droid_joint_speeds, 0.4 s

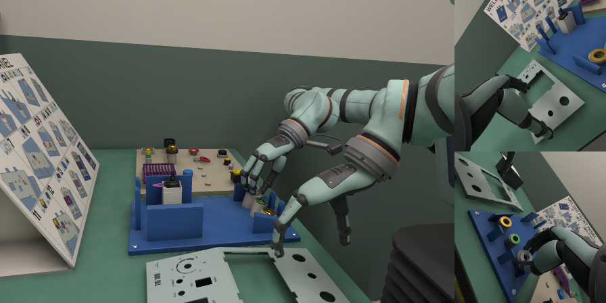R joints 72 76 -47 142 65 -82 82, 505 -145 36, 27 3 -96, 85 46 25, 21, tips 12 22 105, 20 54 105, 5 56 105. L joints 129 59 -95 132 99 -97 141, 483 82 59, 0 0 -100, -99 -11 0, 81, tips 13 9 103, 18 -88 104, 3 -89 105. Torso joints 100. Base. Camera 661 447 294, -15 -94 -29, -99 13 7

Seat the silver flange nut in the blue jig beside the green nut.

[0.00, 0.00, 0.00, 0.00, 0.00, 0.00, 0.00, 0.70, 0.000, -0.025, 0.004, 0.002, 0.010, 0.002, 0.000, 0.018, 0.005, 0.00, 0.00, 0.00, 0.00, 0.00, 0.00, 0.00, 0.00, 0.000, 0.000, 0.000, 0.000, 0.000, 0.000, 0.000, 0.000, 0.000, 0.000, 0.000, 0.000, 0.000]
